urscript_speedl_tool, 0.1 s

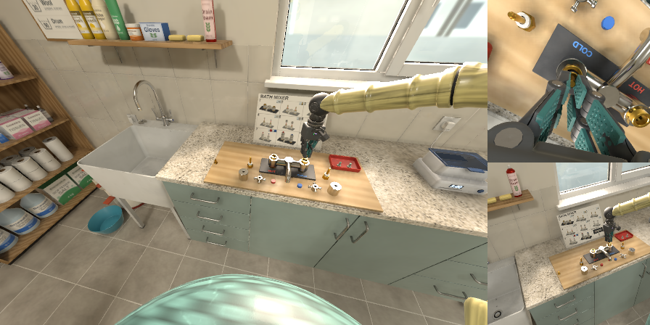R 299 481 617, 1 100 0, -100 1 -7, 8. Base. Camera 612, 0 66 75, 100 0 0

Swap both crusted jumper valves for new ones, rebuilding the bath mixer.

speedl(in_tool([0.000, -0.013, 0.021, -0.01, 0.02, 0.76]), a=5)
rq_move(255)
set_base([0.000, 0.000, 0.00])
